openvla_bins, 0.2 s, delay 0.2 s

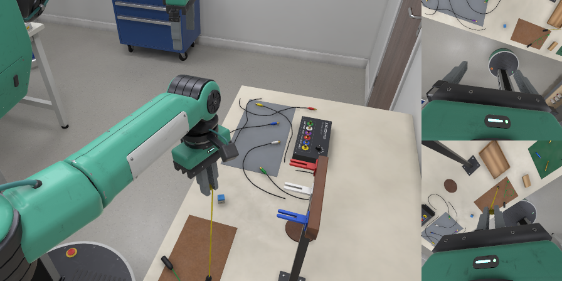R -3 93 727, 12 79 60, -71 49 -51, 12. L -68 -271 911, 1 75 66, -21 64 -74, 110. Camera 1707, -1 -75 -66

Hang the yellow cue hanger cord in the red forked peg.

150 114 128 125 112 111 0 128 128 128 128 128 128 255
